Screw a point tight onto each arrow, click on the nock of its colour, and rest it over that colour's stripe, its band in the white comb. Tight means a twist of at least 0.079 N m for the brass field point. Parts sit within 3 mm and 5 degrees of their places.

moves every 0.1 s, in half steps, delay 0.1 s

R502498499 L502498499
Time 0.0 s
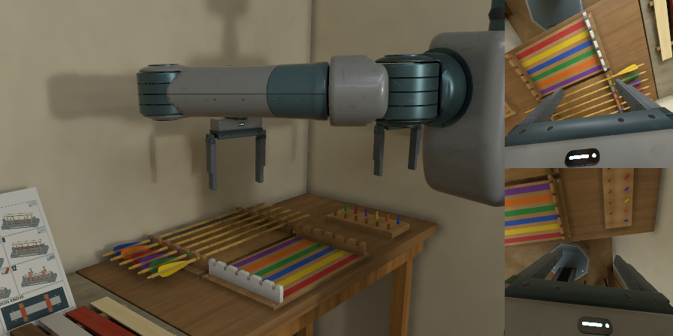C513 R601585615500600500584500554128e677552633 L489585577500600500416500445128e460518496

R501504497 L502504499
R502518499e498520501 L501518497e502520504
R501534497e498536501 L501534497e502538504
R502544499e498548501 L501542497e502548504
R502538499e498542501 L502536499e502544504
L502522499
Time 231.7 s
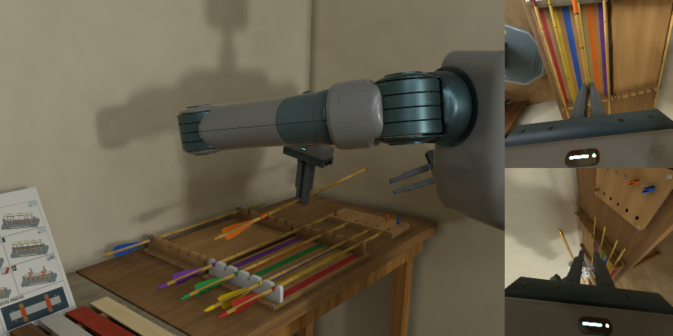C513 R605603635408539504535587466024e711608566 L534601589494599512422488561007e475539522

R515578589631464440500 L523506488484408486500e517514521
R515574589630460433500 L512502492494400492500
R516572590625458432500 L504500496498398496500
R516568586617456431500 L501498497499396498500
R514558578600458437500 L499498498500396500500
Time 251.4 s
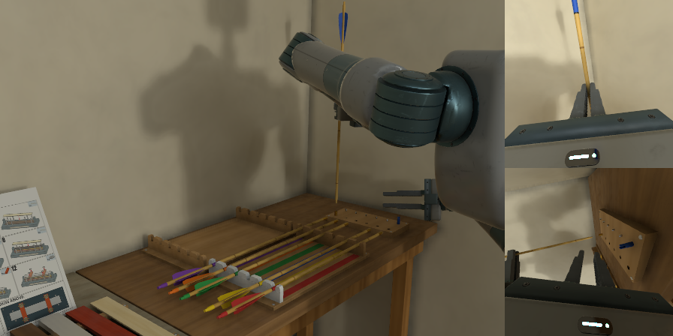C513 R605618658410512541496593464024e679624547 L569546683476500597597500524007e531504566

L500512496
hold
L498500496
hold
hold
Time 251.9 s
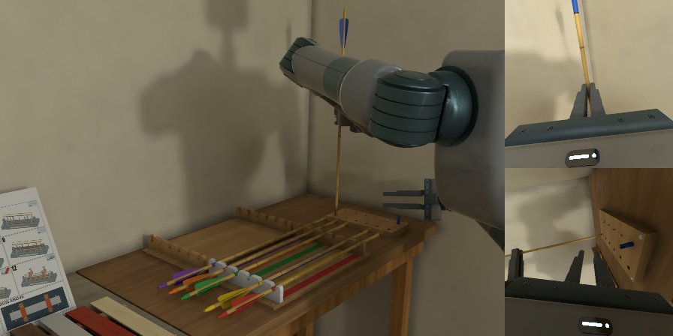C513 R605618658410512541496593464024e679624547 L569550683477500597597500523007e531506567

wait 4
L497496495
hold
L497496495
hold
hold
L499498498
L501498502
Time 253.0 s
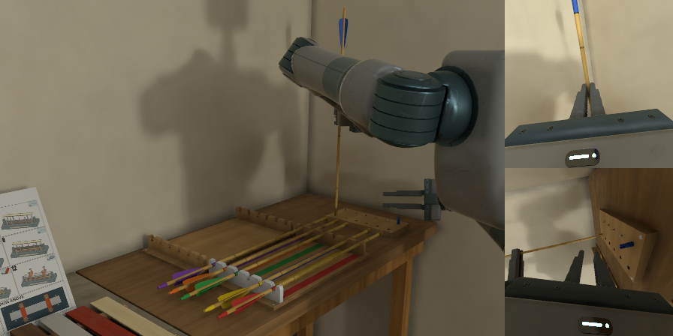C513 R605618658410512541496593464024e679624547 L569550683477500597597500523007e531506567

L501506502
L501512502
L501518497
L499518498
L498514496
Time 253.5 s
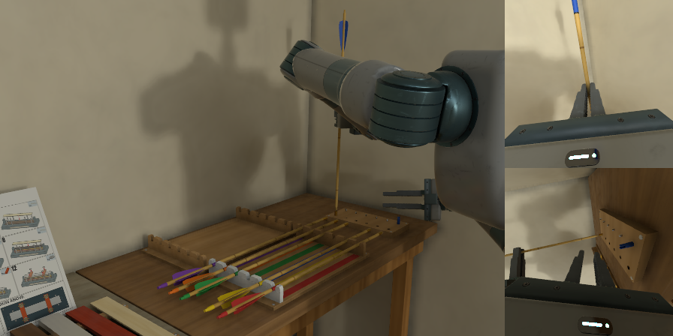C513 R605618658410512541496593464024e679624547 L569552684477500597597500523007e532508567

hold
hold
hold
hold
R501498497511498495500 L498504496
R503498496524496490500 L498508496
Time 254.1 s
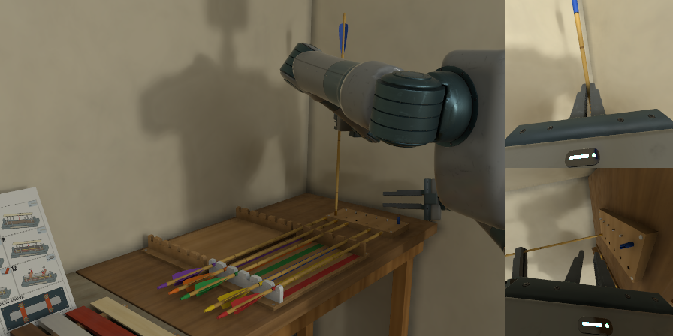C513 R605618658410512541496593464024e679624547 L569554684477500597597500523007e532510567

R504496496549494478500 L500512496502504499500
R508496494573490468500 L501508497502508499500
R511494490597488456500 L501506497500520500500
R513496491611484449500 L504506498500532500500
R513496491618484446500 L504506498499540498500e426518472
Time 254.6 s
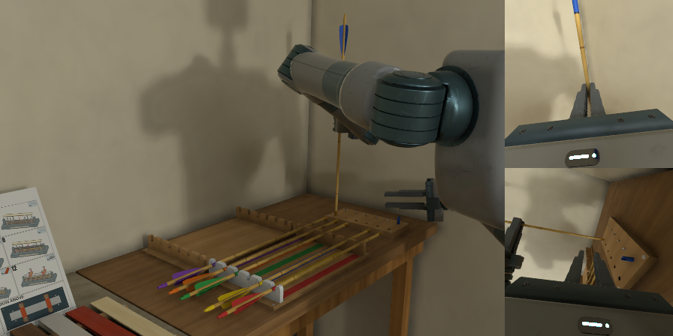C513 R606618657410512541516598507024e683624547 L570555684482500598598500518007e530511567

R512496492617484449500e525498501 L504506498499540498500
R512496492603486456500 L503506496500530500500
R508496494581490464500 L502504495500518500500
R507498496551494477500 L502492495
R505498497527496487500 L503478496
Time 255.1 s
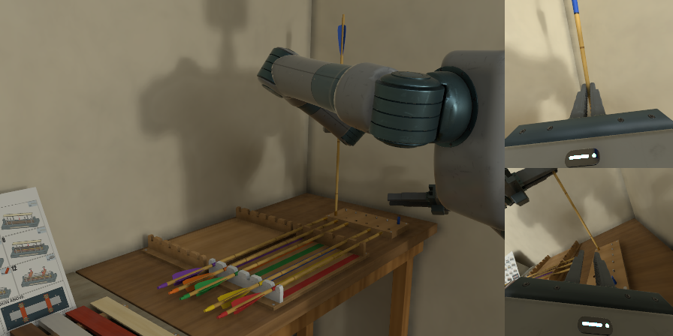C513 R609618656410512541540559570024e689623547 L570555684503499600600500497007e518512562

R501498497511498495500 L497456495
L488438488500494496500
L461434466502478486500
L428442440502458472500
L383456404497430453500e476478483
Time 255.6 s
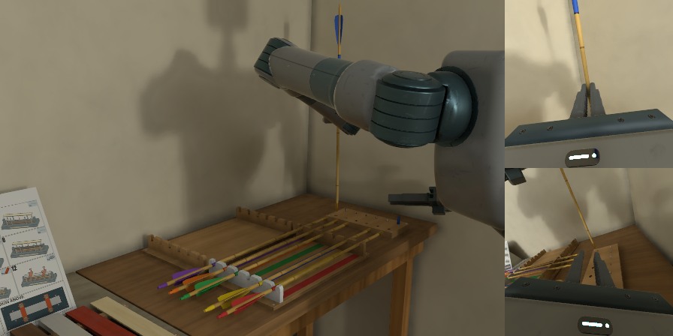C513 R609618656410512541541552575024e690623546 L567546681498500600600496502007e516507561

R501498497502500499500 L347470372491408437500e478472482
R500496496505498497500 L325492346481394425500e471472477
R499492489512496496500 L322514329469392419500e458480469
R499480476530492488500 L330542323458398416500
R497466462552486479500 L346566324450406413500
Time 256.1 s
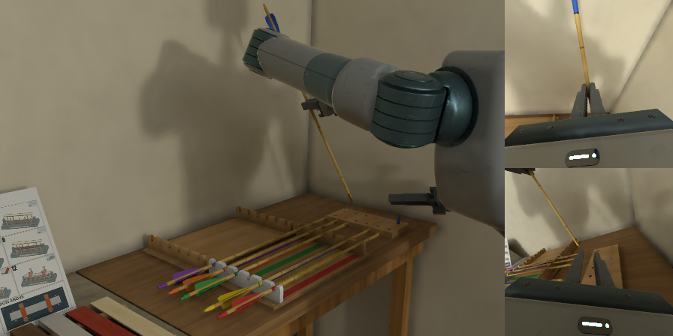C513 R609617656409512540541548577024e690623546 L536543656444525579568459561007e509501555

R498448443583476470500 L367588327444420409500
R498434428607468465500 L391604329441432409500
R498424414624462467500e540492496 L417620333440446407500
R497420408633460472500e533492499 L442632339440458407500
R498418405636456477500e528490506 L469640348443470408500
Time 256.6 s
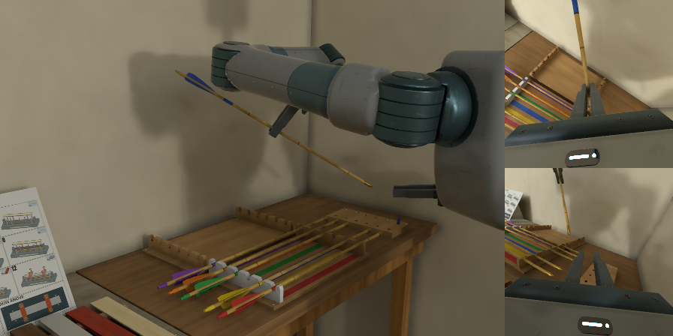C513 R609608645406510532531492595024e698622545 L513559625447578532507467594007e490507542

R498420405639454483500e525488519 L493640356447478410500
R499420404640450486500e521484530 L513626378454486420500
R501420403640450491500 L524604401463494434500
R504422404640452495500 L524570432475498454500
R504426409635454498500 L520542459487500473500
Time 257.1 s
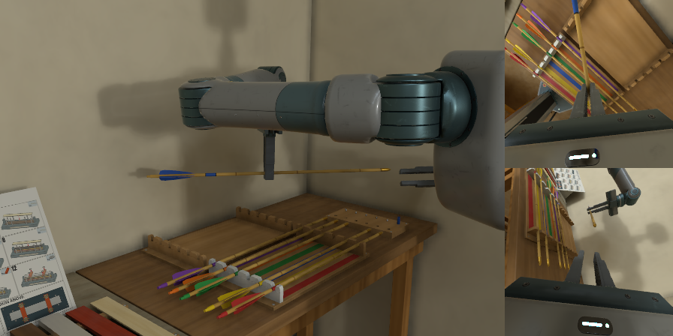C513 R608590624400506504496408540024e703620547 L511588596503599491485510598007e476526526

R505436420619460501500 L512518479494500487500
R503448434597468503500
R502466454565478506500
R500478473538488505500
R500488487517494503500
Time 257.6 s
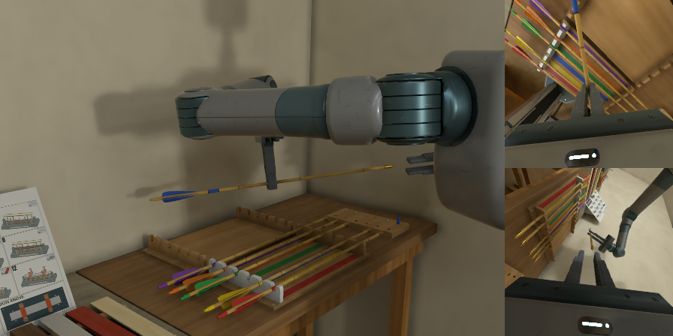C513 R608579610402510485495405468024e705617554 L513592593512598486486516598007e474531523

R502494495
hold
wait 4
L502498499
L503500501
hold
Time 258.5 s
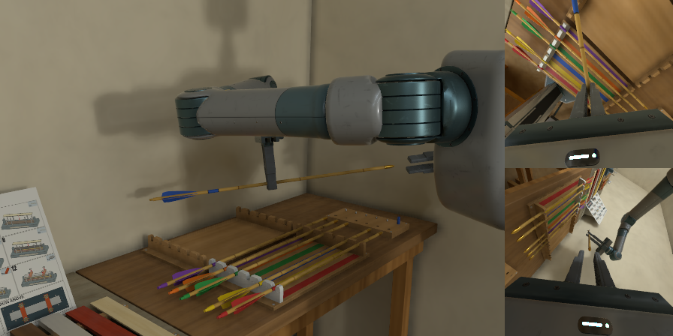C513 R608578609402510484497407463024e705616554 L513592593512598486486516598007e474531523

hold
hold
hold
R488498495
R472500494
R448502490
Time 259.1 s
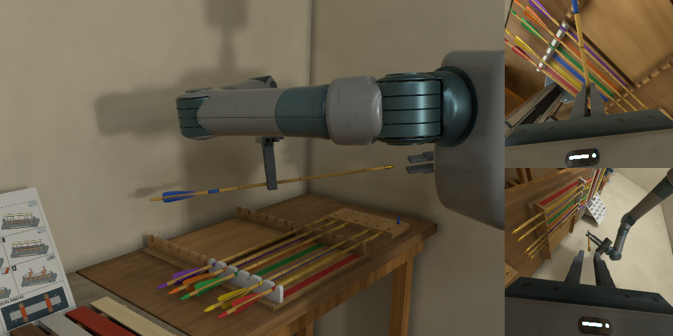C513 R608578609402510484497407463024e705616554 L513592593512598486486516598007e474531523

R431502487
R424504486
R430502485502500499500e446510509
R450502489
R472500494502500499475
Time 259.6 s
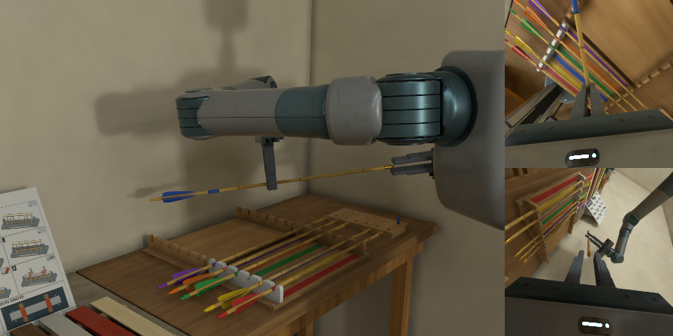C513 R597579608402510484497407464024e697618556 L513592593512598486486516598007e474531523

hold
hold
hold
R501498497493500499500
R498498496454504492500 L502498499502500499500
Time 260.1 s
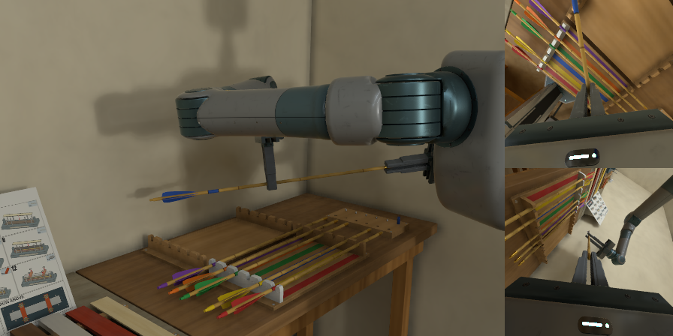C513 R592579607402510484496407463009e694619556 L513592593512598486486516598007e474531523

R498498496408510485500 L502498499504500500500
R499498498373514478500e504498503 L502498499512498501500
R501500497359516476500 L504498500517498503500
R500498496353514474500 L503498501524498504500e480500463
R500498496353516474500 L501498502529498504500
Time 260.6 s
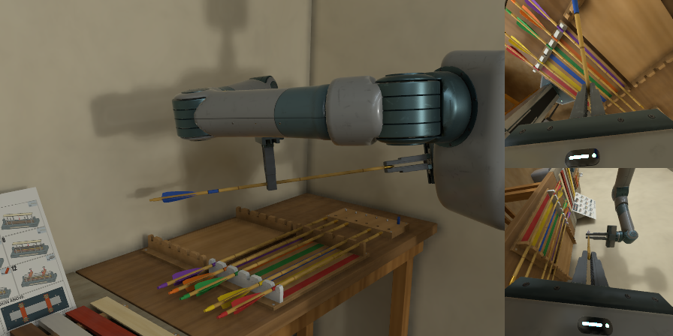C513 R592579607402510484485406532009e695618556 L513592593511599492485509598007e473531521

R498498496353516474500e506496508 L501498502533498504500
R499498498353516474500 L502498504536496505500
R499498498352514475500 L502496504536496505500
R501498497352514475500e509494509 L502494504536498505500
R501498497352516475500 L502496504536498505500
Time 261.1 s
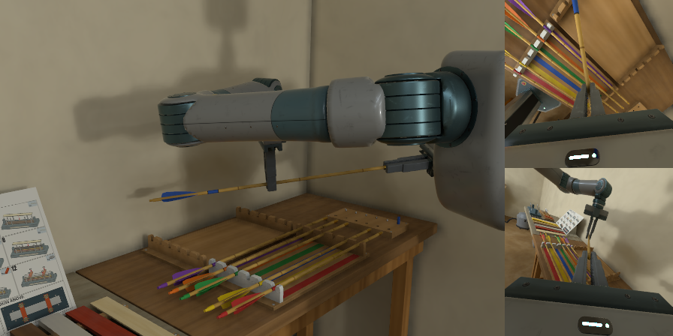C513 R592579607402510484482483597009e698617557 L512592594506599516482486597007e467533511

R501498497353516474500 L502496504536498505500
R501498497353516474500e509494509 L502496504537498506500
R501498497352514475500 L504496503537498506500
R499498498352516475500 L502496504538498505500e487518446
R499498498352516475500 L502494504537498506500
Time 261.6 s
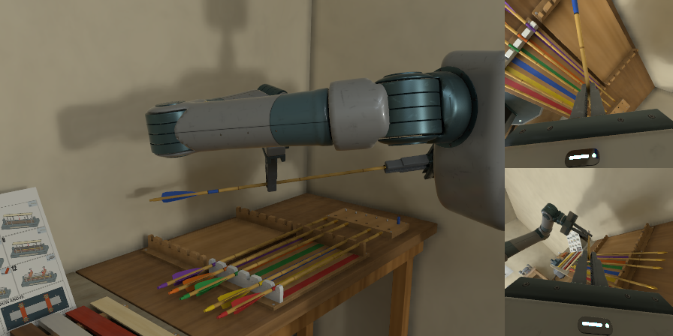C513 R592579607402510484498578563009e701616558 L512592595502591540481461590007e464536499

R499498498353516474500 L502494504536498505500
R502498499353514474500e512492510 L504494503536498505500
R502500499352514475500 L504494503537498506500
R502498499352516475500 L504494503537498506500
R499498498352516475500 L503494501536500505500
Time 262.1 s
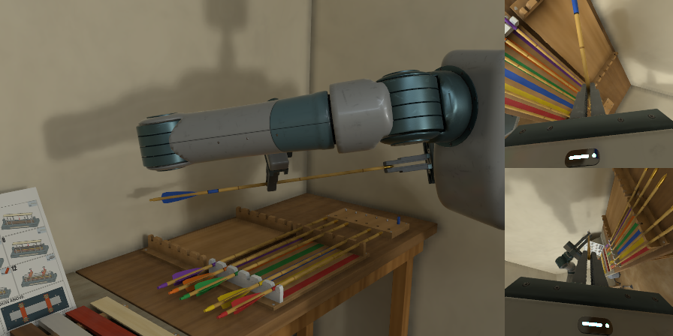C513 R592579607402510484516592464009e704614560 L512591596496578562481438576007e461540489

R499498498353516474500e517490512 L503494501531500505500
R499498498353516474500 L502496499527500505500
R502498499353516474500 L504496500520500504500
R502498499356516475500 L504496500514500502500
R501498497391512483500e511492508
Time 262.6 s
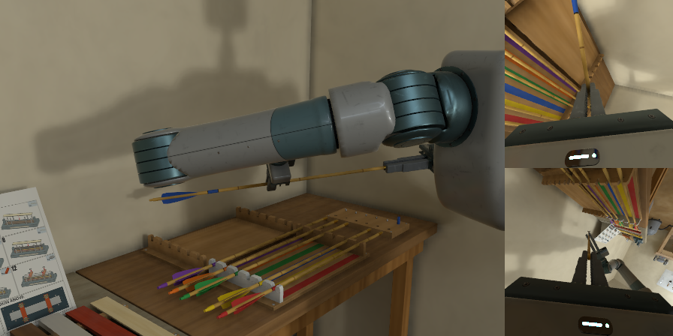C513 R592579607402511484518512402009e709612562 L512591597493565576482424563007e461546482

R501498497435508490500
hold
hold
hold
hold
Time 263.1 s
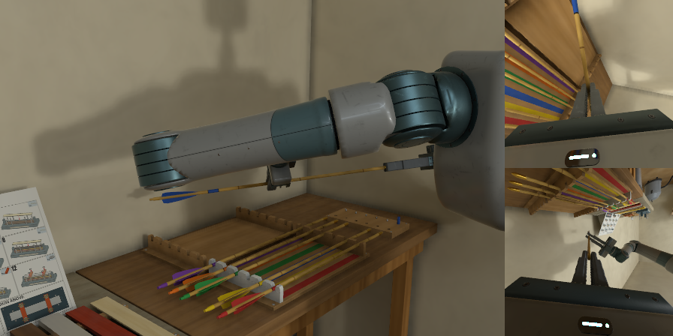C513 R592579607402510484513473405009e711611563 L512590597493563578482423561007e461547481

R499500498503500501511
hold
hold
R502498499500500500500
R502498499517498503500
R502498499559494511500 L501498497497500499500
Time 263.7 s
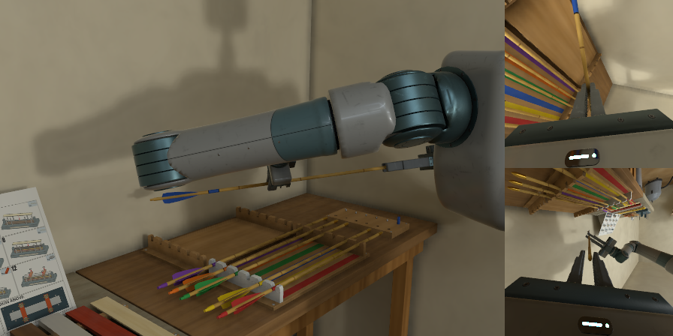C513 R591580607402510484513473404020e711611562 L512591597493563578482423561007e461547480

R502498499603488518500 L501500497493502499500
R502498499632486524500 L501500497486502498500
R502498499644484525500e473514491 L503500496480502496500
R502498499647486526500 L503500496473502495500
R501498497648484525500 L502502495466504495500
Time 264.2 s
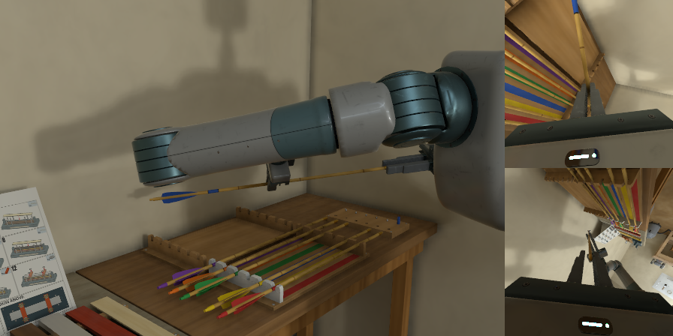C513 R591579607402510484519538410020e708612561 L512591597495567574482427566007e461545482

R502498499648486525500 L504502494461504493500
R501498497648484525500e477512494 L504502494459504494500e504458558
R503498496647484526500 L505500493459504494500
R503498496647484526500 L503500492459504494500
R504498498647484526500 L503500492458504492500
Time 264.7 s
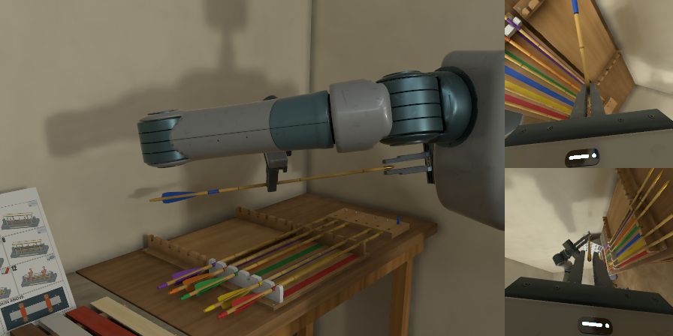C513 R591579607402510484512599490020e703615559 L512592596499584554481447583007e462538492

R502498499649484526500e478508495 L503500492458504492500
R502498499649484526500 L504498494459504494500
R502500499648484525500 L504498494459504494500
R501500497647486526500 L503498492459504494500
R501498497647486526500e482506495 L503498492459504494500
